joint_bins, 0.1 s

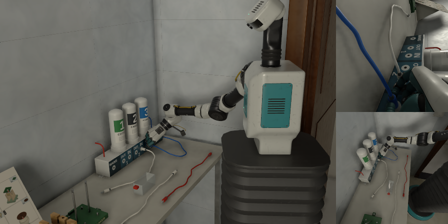R joints 25 42 50 85 -56 -122, 523 -541 851, 57 -26 -78, 42 91 0, 3, tips 19 35 106, 19 59 107, 6 45 63, -10 43 56, -22 42 51. Torso joints 435. Base. Camera 226 1166 1646, 10 -94 -33, -99 -9 -4

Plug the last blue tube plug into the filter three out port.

126 128 131 128 129 130 0 127 121 131 126 136 133 128 128 128 128 128 128 128 128 128 128 128 128 128
